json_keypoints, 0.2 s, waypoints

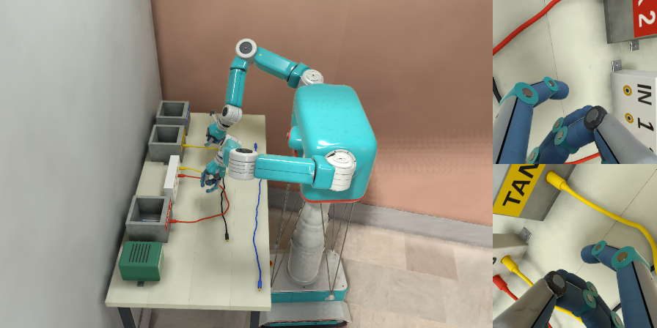R 486 -247 116, 51 -15 -85, -81 24 -53, 0, tips 0 24 80, 17 0 123, 0 -6 96, -16 0 123. L 490 45 116, 48 25 -84, 66 53 54, 0, tips 0 -23 79, 17 0 123, 0 6 96, -17 0 123. Base. Camera 427 1278 1373, -6 -74 -67, -100 5 3
{"right": {"points": [424.7, -229.1, 217.4, 493.7, -249.9, 121.0, 477.5, -245.0, 110.4], "thumb": [0.0, 23.5, 79.6], "index": [16.8, 0.0, 122.9], "middle": [0.0, -5.8, 96.1], "ring": [-16.5, 0.0, 122.7]}, "left": {"points": [432.4, 15.6, 216.7, 496.9, 50.6, 121.3, 483.8, 40.0, 110.6], "thumb": [0.0, -23.2, 79.5], "index": [16.7, 0.0, 122.8], "middle": [0.0, 6.4, 95.8], "ring": [-16.8, 0.0, 123.0]}, "base": [0.0, 0.0, 0.000]}

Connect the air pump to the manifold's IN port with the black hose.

{"right": {"points": [419.1, -241.0, 216.0, 483.9, -272.3, 119.5, 468.6, -265.0, 108.9], "thumb": [0.0, 23.7, 85.3], "index": [16.7, 0.0, 122.9], "middle": [0.0, -13.8, 83.5], "ring": [-16.4, 0.0, 122.7]}, "left": {"points": [425.9, 23.5, 216.2, 484.9, 67.6, 120.9, 473.0, 55.7, 110.1], "thumb": [0.0, -23.2, 85.0], "index": [17.1, 0.0, 122.9], "middle": [0.0, 13.8, 82.9], "ring": [-17.3, 0.0, 123.1]}, "base": [-0.3, 0.0, 0.000]}
